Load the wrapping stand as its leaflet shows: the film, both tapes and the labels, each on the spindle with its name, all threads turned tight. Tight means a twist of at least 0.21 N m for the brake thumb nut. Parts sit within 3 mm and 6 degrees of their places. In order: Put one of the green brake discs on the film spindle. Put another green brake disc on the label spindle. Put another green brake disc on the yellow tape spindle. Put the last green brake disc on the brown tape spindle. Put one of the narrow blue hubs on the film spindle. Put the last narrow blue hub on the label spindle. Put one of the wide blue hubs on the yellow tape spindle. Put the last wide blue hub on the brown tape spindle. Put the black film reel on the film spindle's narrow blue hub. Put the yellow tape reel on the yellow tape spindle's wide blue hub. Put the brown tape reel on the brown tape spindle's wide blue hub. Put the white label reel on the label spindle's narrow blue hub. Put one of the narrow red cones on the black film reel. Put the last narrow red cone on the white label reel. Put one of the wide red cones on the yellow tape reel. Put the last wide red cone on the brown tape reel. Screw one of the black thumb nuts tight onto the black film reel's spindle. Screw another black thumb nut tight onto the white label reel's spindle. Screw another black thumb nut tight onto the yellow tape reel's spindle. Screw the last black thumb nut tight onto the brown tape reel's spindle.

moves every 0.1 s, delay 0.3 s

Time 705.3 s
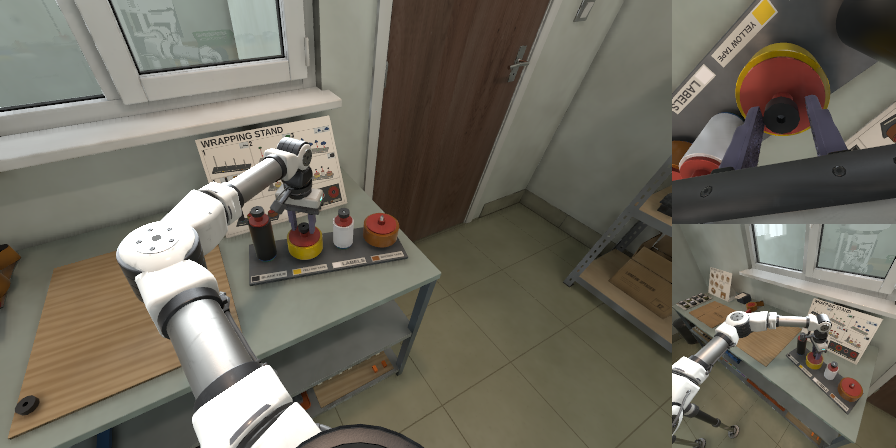C542 R477642399500600500400500505041e444575315

R500500500499440499500
R500501500499440499500e500500500
R500500500499440499500
R500500500499441500500
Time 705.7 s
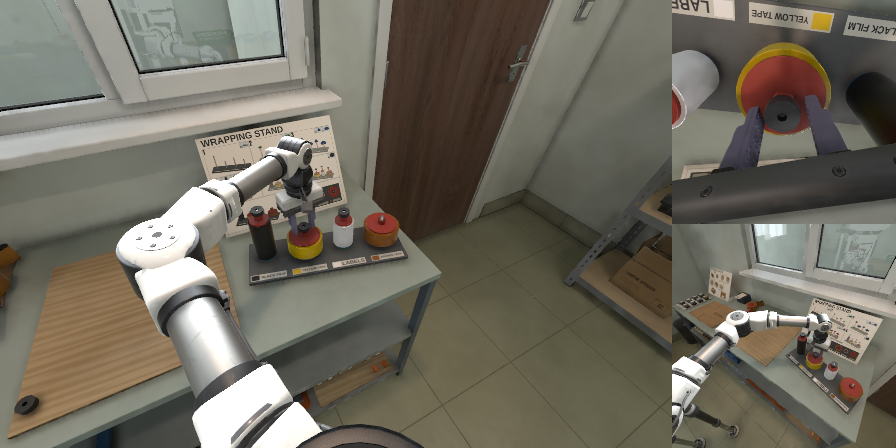C542 R477641399500600500428500431041e444573315

R500499500500441500500
R501500500500441500500
R500500500499440499500e500501501
R500500500499444499500
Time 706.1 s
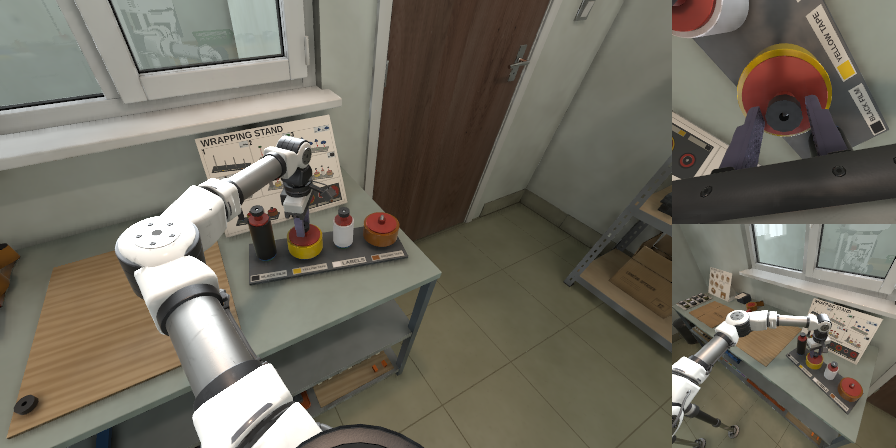C542 R477641399500600500502500400041e445572315

R500501500499463500500
hold
R500500500500497500500
R500499500500500500494
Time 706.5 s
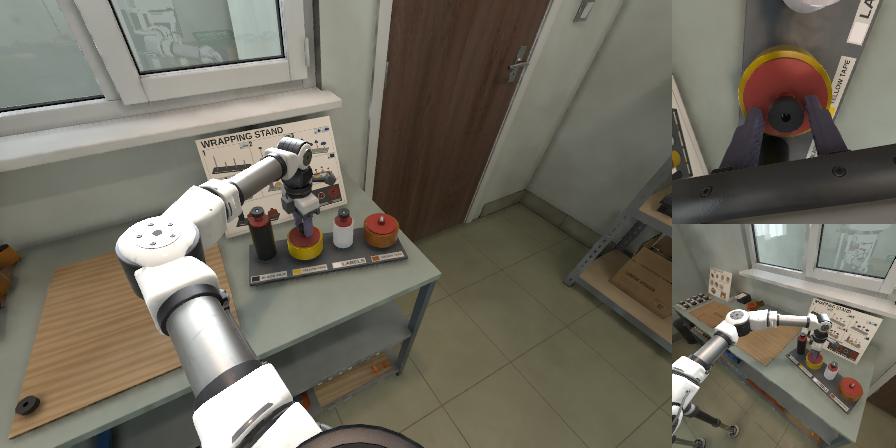C542 R477642399500600500572500430041e444573315

hold
hold
hold
R500500500500500500494
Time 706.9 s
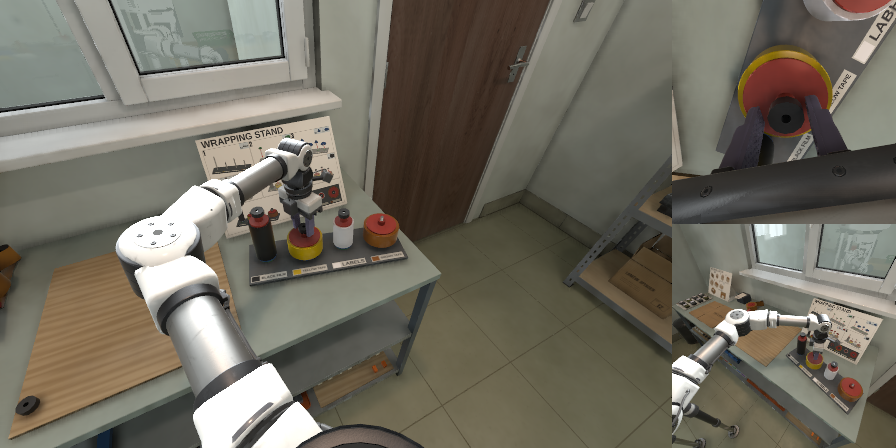C542 R477642399500600500576500435041e445573315

hold
R499500501500500500494
hold
R499500501501504500494
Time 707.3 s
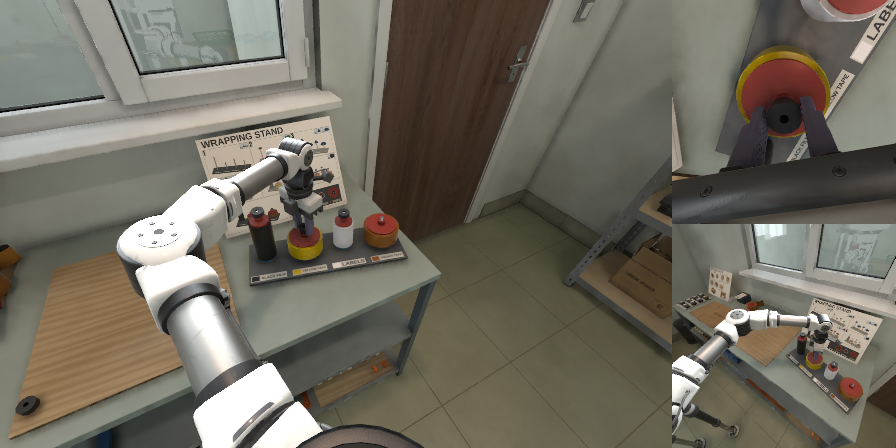C542 R477642399500600500576500435032e445573315

R498500501501523500500
R498500501501544500500
R498500501501556501500
R498500501501559501500
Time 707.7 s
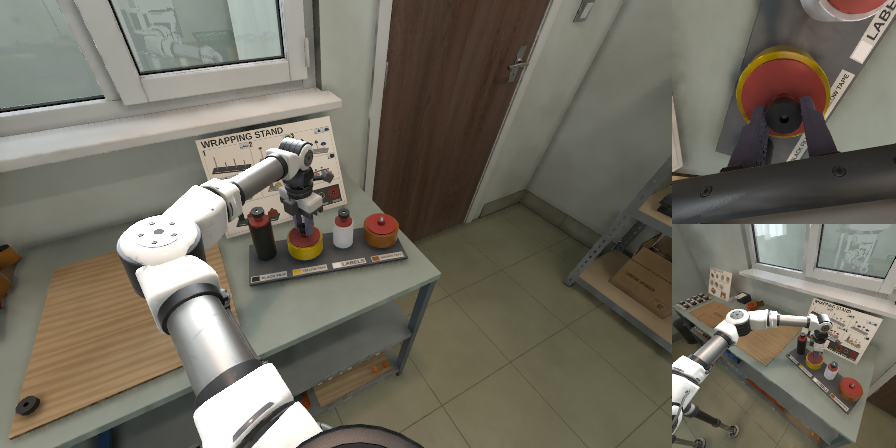C542 R477642399500600500573500432031e445573315

R498500501501560501500
R498500501502560500500
R498500501502560500500
R498500501502560500500
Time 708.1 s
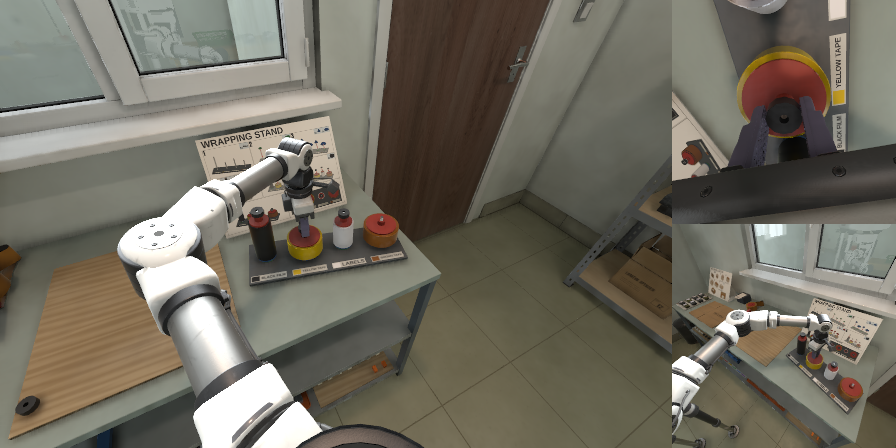C542 R477642399500600499506499400031e445574315

R498500501502561501500
R498500501502560500500
R498500501502560500500
R498500501502560500500
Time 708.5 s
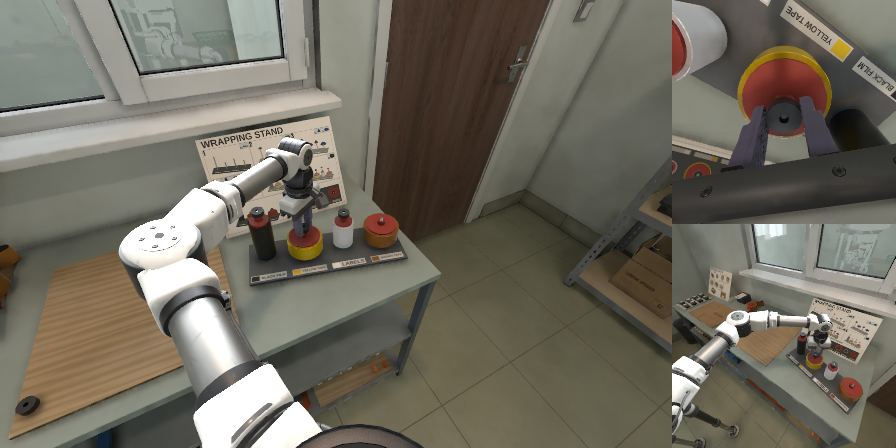C542 R477642398500600499431499427031e445575315

R498500501502560500500
R498500501502560500500
R498500501501560500500
R498500501501560500500
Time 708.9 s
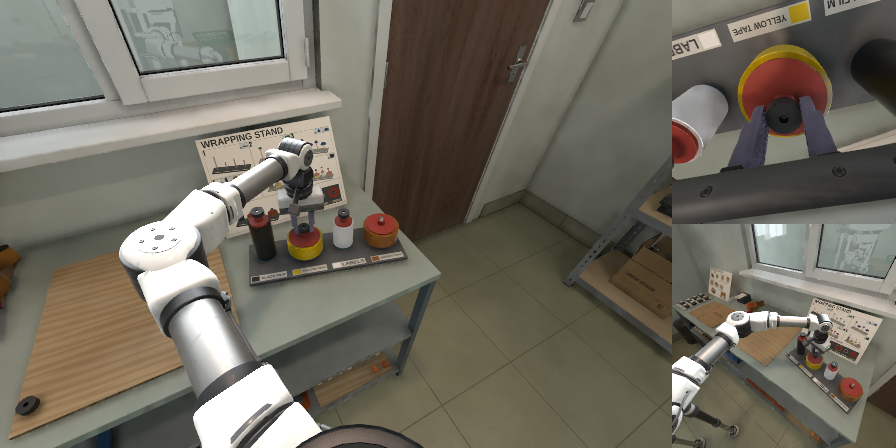C542 R477642399500600499400500501031e444576315

R498501501501560501500
R498501501502561501500
R498501501502561501500
R498501501502560501500
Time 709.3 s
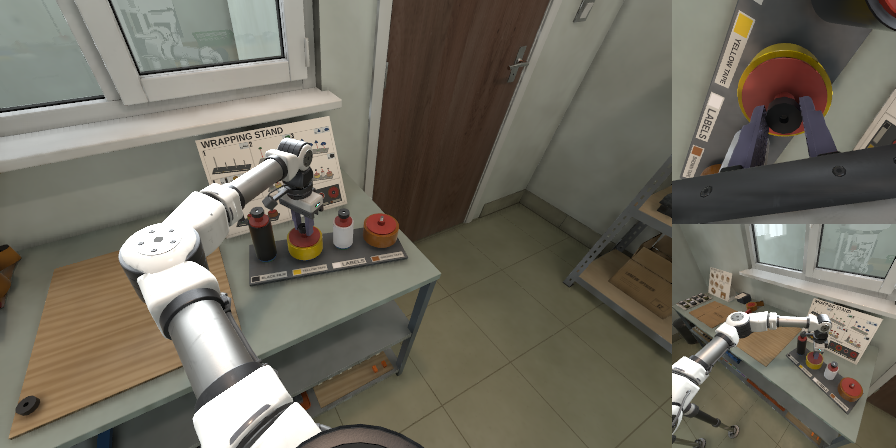C542 R477642399501600499433501574031e444576315

R498501501501560501500
R498500501502560501500
R498500501502560501500
R498500501502560501500
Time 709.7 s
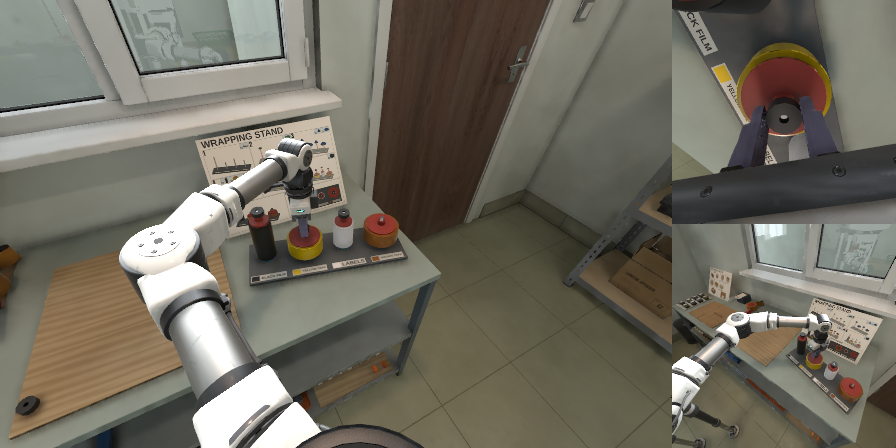C542 R477642399500600499509501600031e444577315

R498501501501560500500
R498501501501560500500
R498501501502560500500
R498501501502557500500
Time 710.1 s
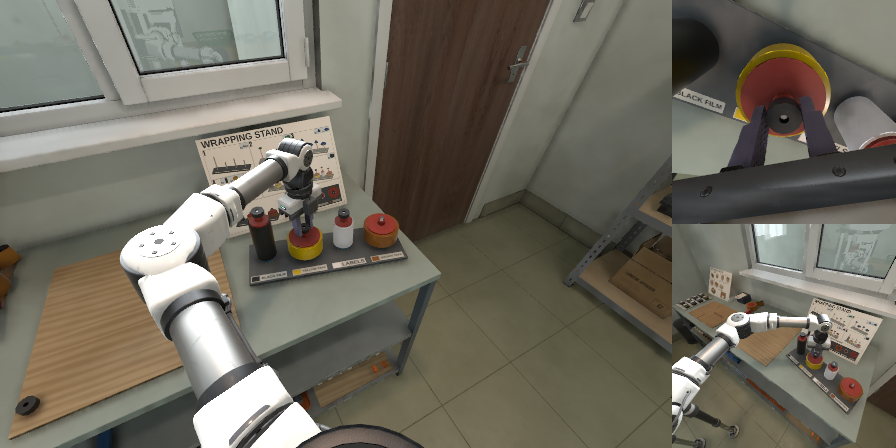C542 R477642399500600499579500561031e444577315

R498500501501538500500
hold
hold
hold
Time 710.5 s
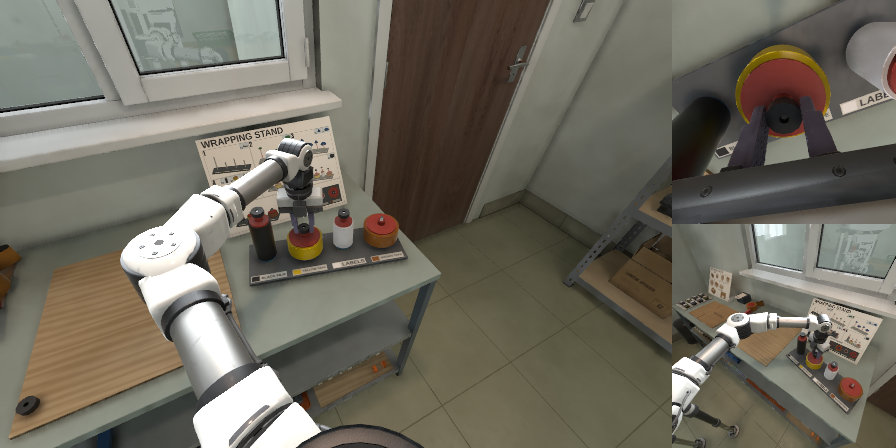C542 R477642399500600500599500487031e444577315

R498500501501500500510
hold
hold
hold
hold
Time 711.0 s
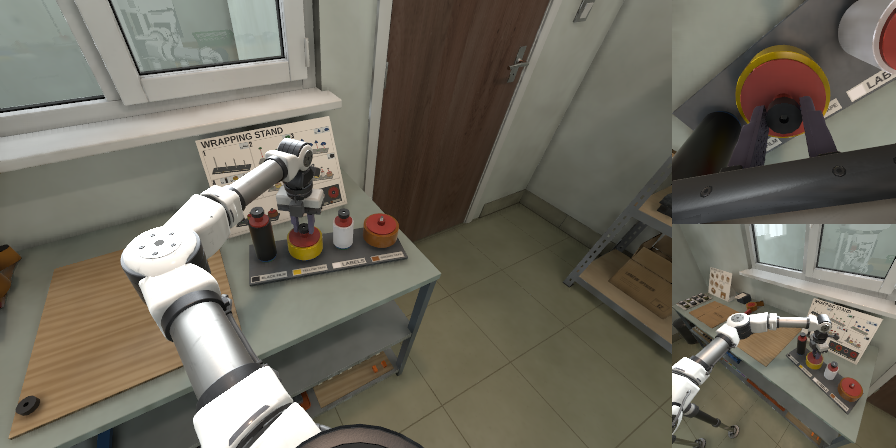C542 R477642399501600500598500482031e444577315

hold
R500500500500488500500
R500501500499466500500
R500500500499448500500e501502501
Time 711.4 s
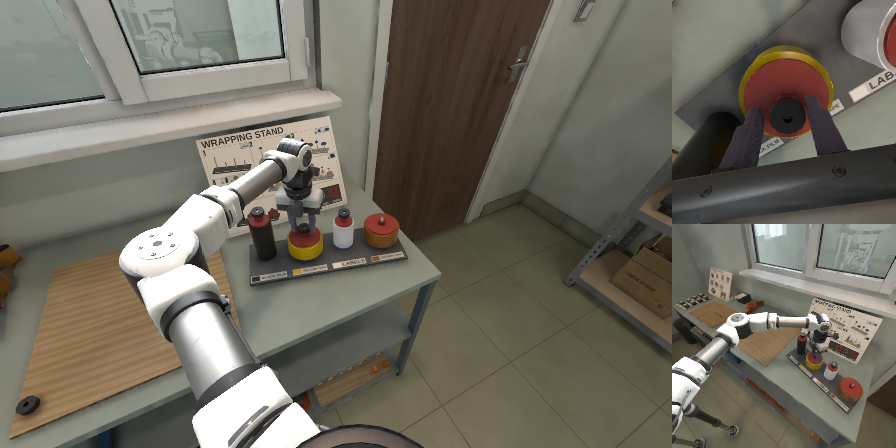C542 R477642399500600500598500482041e444577315

R501500500499442499500
R500500499499441499500
R500500500499440499500
R500500500499440500500
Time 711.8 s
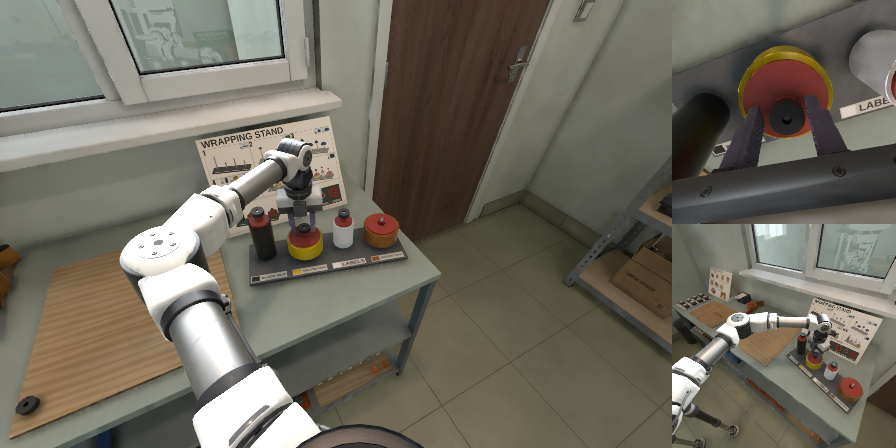C542 R477642399500600500595500531041e444577315

R500500500499441500500
R500500500499441500500
R500500500500440499500
R500500500500440499500
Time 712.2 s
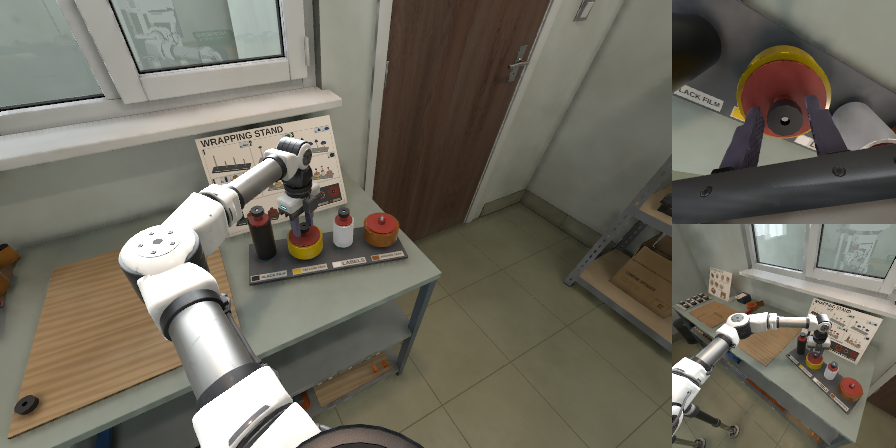C542 R477642399500600500542500591041e444576315

R500500500499441499500e499503499
R500500500499441500500
R501500500499440500500
R500501500499440500500
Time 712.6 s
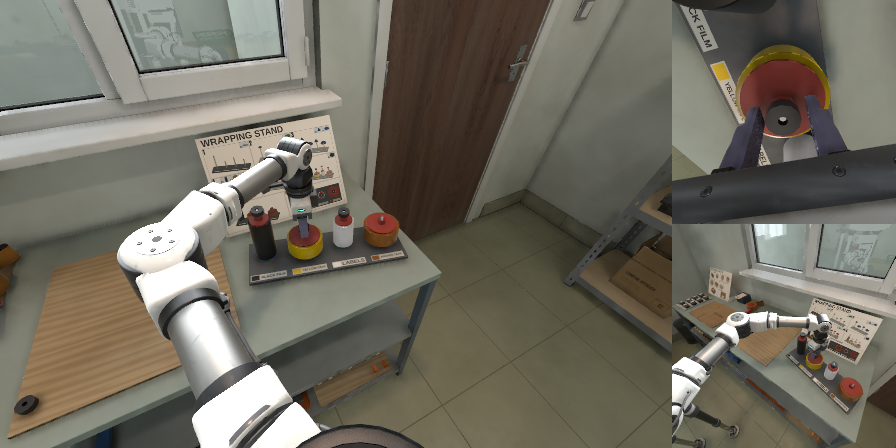C542 R477642399500600500462500593041e444576315

R500500500500441499500
R500500500500441499500
R500500500499441499500
R500500500499440500500
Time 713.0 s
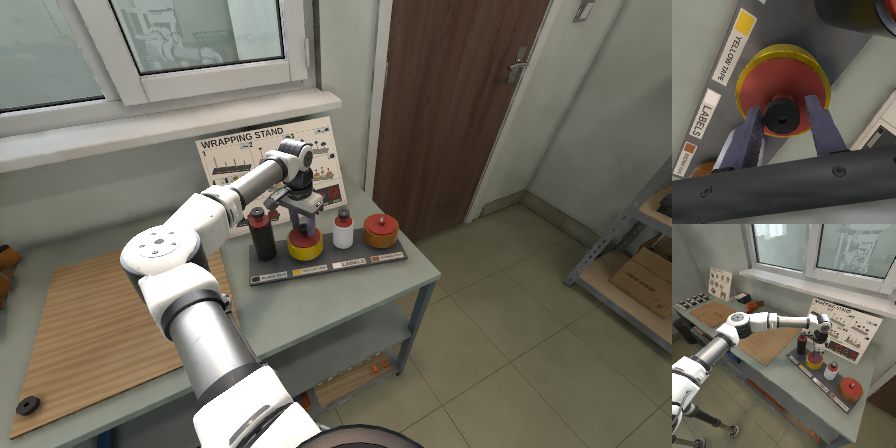C542 R477643399500600500406500535041e444577315

R500500500499440500500
R500499500499440500500
R500500500499441499500
R500500500499441499500
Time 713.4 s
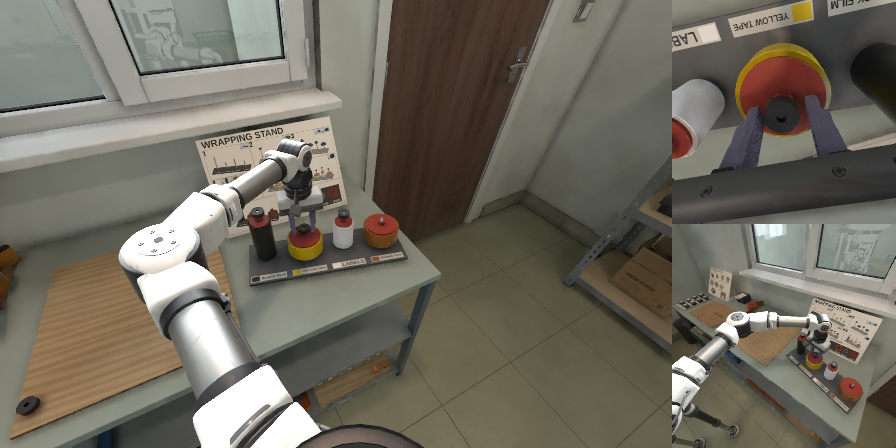C542 R477643399500600500410500456041e444576315

R500500500499441500500
R500499500499440500500
R501500500500440500500e500499500
R500501500500440499500
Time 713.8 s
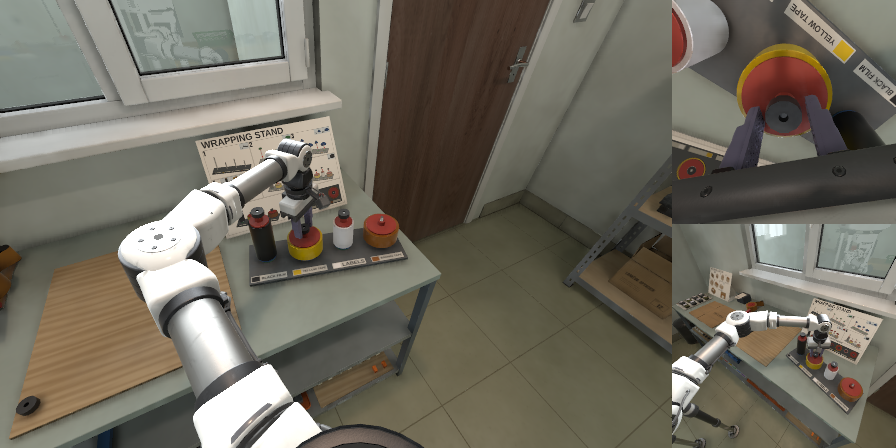C542 R477643399501600500471500404041e444574315

R500500500499441499500
R500499500499453499500
R500500500499475500500
hold
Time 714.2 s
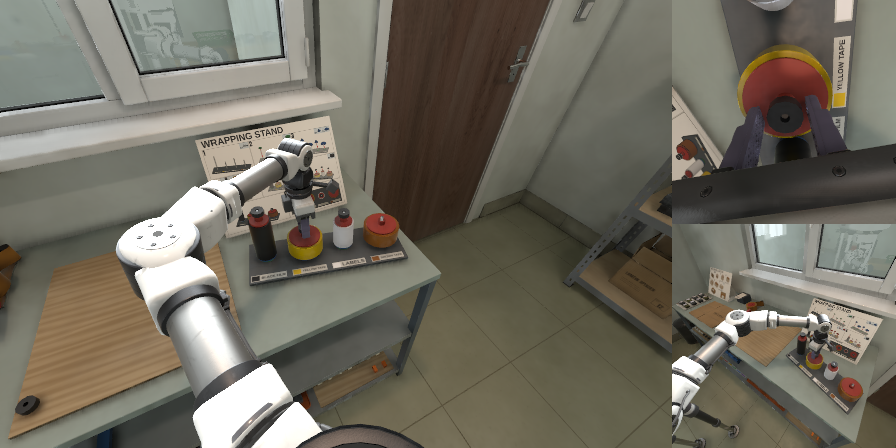C542 R477642399500600500551500414041e444573315

R500500500500499500500
R500500500500500500494
hold
R500500500
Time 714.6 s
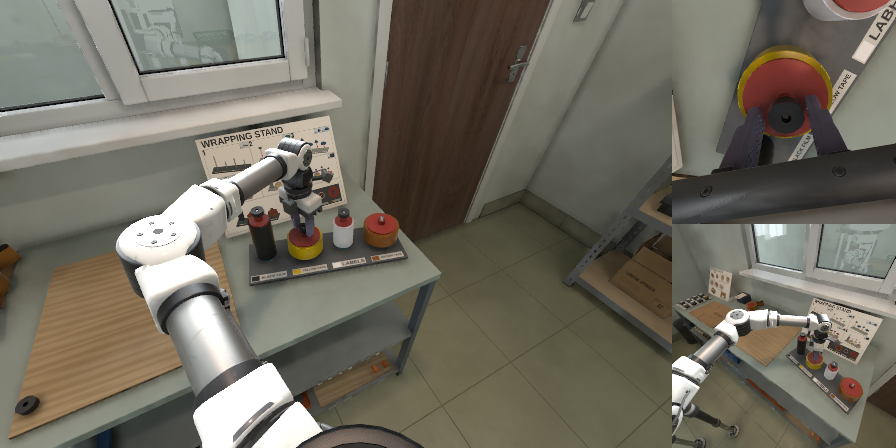C542 R477642399500600500576500435041e445573315

hold
hold
R500500500500500500494
hold
R499500501501500500494
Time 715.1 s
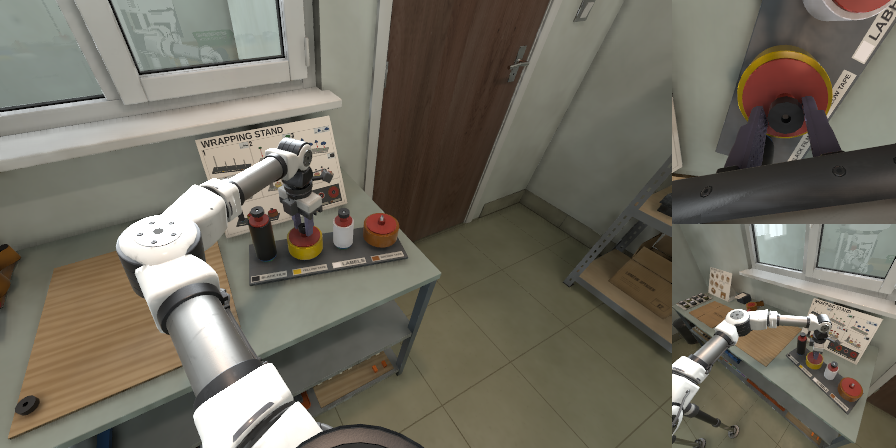C542 R477642399500600500576500435035e445573315

hold
R499500501500500500494
R499500501500512501500
R499500501501534501500
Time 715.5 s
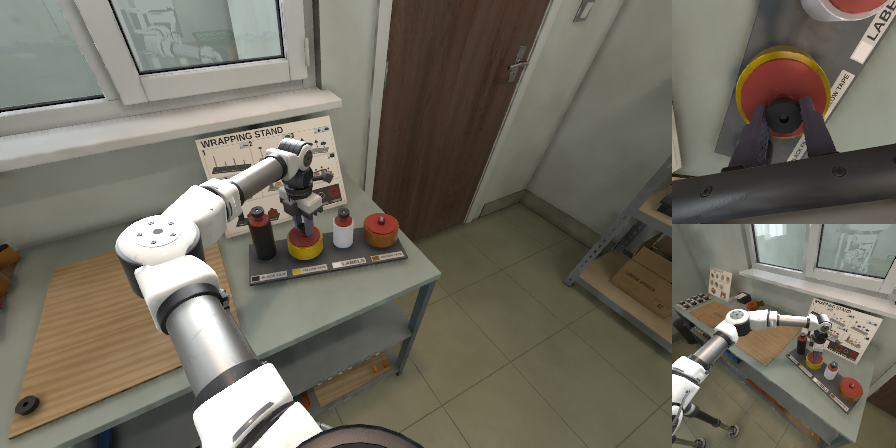C542 R477642399501600500576500435030e444573315

R499500501501552501500
R499500501501559501500
R499500501502559501500
R499500501502559500500
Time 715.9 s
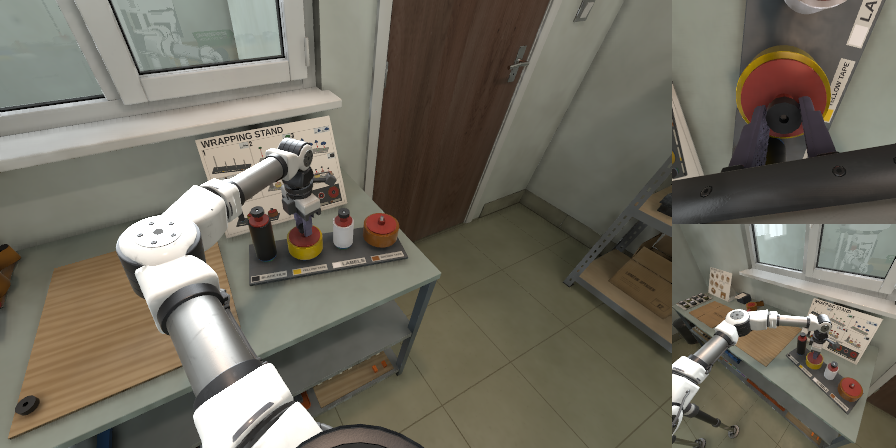C542 R477642399500600499545499411030e445573315

R499500501502560500500
R499500501501560500500
R499500501501560500500
R499500501502559500500
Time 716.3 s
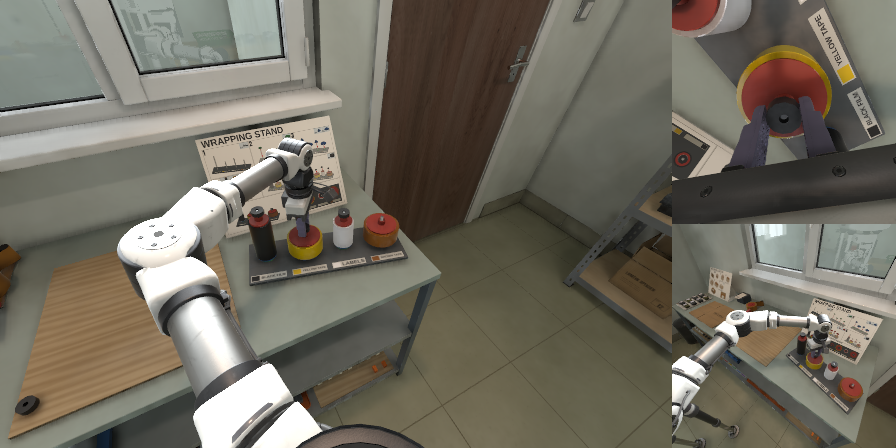C542 R477642399500600499465499406030e444574315

R499500501502559500500
R499500501502560500500
R498500501501560500500
R498500501501560501500
